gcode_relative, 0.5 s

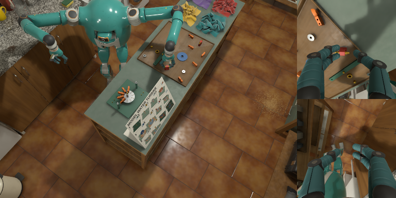R 387 -312 175, 1 0 -100, -18 -98 -1, 30, tips 0 -24 146, 12 23 147, -12 23 147. L 400 478 120, 0 1 -100, 13 -99 -1, 32, tips 0 25 145, 12 -24 147, -12 -24 146. Base. Camera 1329 273 1520, -42 3 -91, 3 100 2

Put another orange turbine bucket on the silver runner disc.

T1 G91 G1 X0.0 Y0.0 Z0.0 A0.0 B0.0 C0.0 S29.9
T2 G91 G1 X-42.5 Y110.2 Z-16.6 A-0.3 B0.1 C12.5 S32.7
